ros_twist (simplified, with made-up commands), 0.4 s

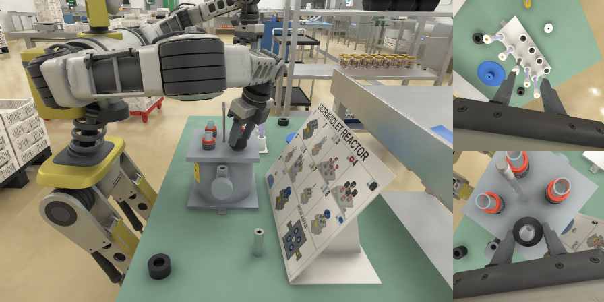R 387 -47 199, -26 23 -94, 66 75 0, 47. L 420 380 331, 0 0 -100, -64 77 0, 44. Base. Camera 370 -763 523, -2 89 -45, 100 3 1

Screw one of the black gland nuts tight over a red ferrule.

right_twist: {linear: {x: -0.008, y: -0.004, z: -0.001}, angular: {x: 0.00, y: 0.00, z: -2.00}}
right_gripper: {position: 0.037}
left_twist: {linear: {x: 0.000, y: 0.000, z: 0.000}, angular: {x: 0.00, y: 0.00, z: 0.00}}
left_gripper: {position: 0.044}
cmd_vel: {linear: {x: 0.000, y: 0.000}, angular: {z: 0.000}}
